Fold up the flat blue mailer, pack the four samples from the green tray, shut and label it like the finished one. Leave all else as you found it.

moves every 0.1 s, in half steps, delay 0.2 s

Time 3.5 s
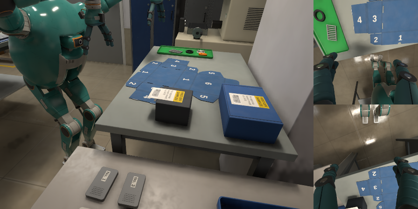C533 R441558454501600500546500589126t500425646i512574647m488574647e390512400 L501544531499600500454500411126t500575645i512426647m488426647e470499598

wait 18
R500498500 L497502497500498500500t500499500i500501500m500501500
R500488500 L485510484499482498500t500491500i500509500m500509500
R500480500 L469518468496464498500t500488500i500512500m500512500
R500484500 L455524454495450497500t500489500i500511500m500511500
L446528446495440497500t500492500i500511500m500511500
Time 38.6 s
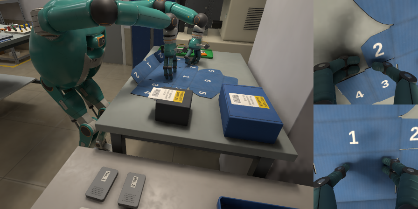C533 R523593471513599493463498407076t500453646i512546647m488546646e457522431 L552598513488599488432483429024t500521629i512480630m488480631e509532573

L498504478497500500500
Rt500503500 L497502484495500497500e501488502
L500502490488500489500e500482531
L501500492482500481500e498486558
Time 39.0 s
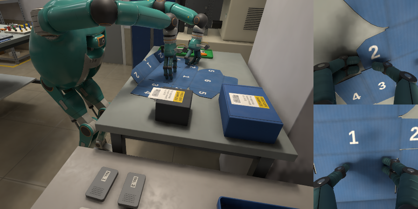C533 R523593471513599493463498407076t500453646i512546647m488546646e457522431 L552598510489598487432483429025t500521629i512478630m488479630e508531572

L502498493476496476500i500503500
Rt500502501 L501496492474488477500i500504499
L503498487480468485500i500505499
L507498484488448494500i500506498
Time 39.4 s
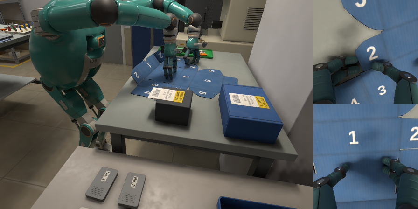C533 R523593471513599492463498407076t500453645i512546647m488546646e457523431 L552598509504596473432483429026t500521629i512476632m488480630e507528586

Rm500495502 L509498485490442500500i500507498
L511498491490444503500i500507498
L509496495484452505500i500506498m500502500
L509492498475462507500i500505498
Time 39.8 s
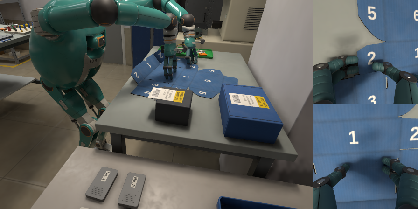C533 R523593471513599493463498407076t500453645i512546647m488546647e457523431 L553597507519593469461479410026t500521629i512478631m488478631e507525588

L507490499465478518500i500501499m500504499
L507486499458494531500i500498501m500505499
L506482498461504537500i500497501m500506498
L504476492466510535500m500507498
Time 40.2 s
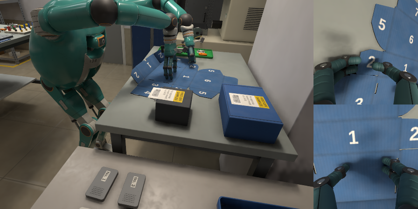C533 R523593471513599492463498407076t500453645i512546647m488546647e457523431 L554595507518588456486458411025t500521629i512483630m488476632e506529596

L500472484477516529500
L495472478485522523500i500499500m500506499
L493478475490526516500
Rm500496501 L493486475492528512500
